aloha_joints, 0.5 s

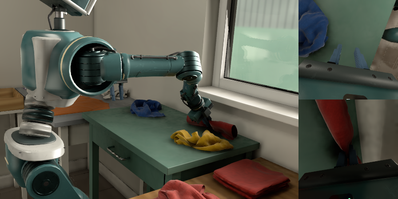R joints 93 21 -123 74 -126 42 -9, 667 -134 854, 66 0 -75, 75 1 66, 8. L joints 110 66 -121 114 104 -64 -48, 405 259 912, 0 -26 -97, -100 -1 0, 36. Torso joints 376. Base. Camera -340 -1106 1291, 55 80 -24, 83 -56 4
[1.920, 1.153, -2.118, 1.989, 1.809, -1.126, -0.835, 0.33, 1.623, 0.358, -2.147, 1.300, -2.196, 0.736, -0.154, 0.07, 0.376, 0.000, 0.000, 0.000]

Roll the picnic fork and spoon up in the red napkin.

[1.917, 1.153, -2.119, 1.988, 1.807, -1.122, -0.835, 0.33, 1.617, 0.346, -2.117, 1.246, -1.909, 0.791, -0.404, 0.05, 0.377, 0.000, 0.000, 0.000]
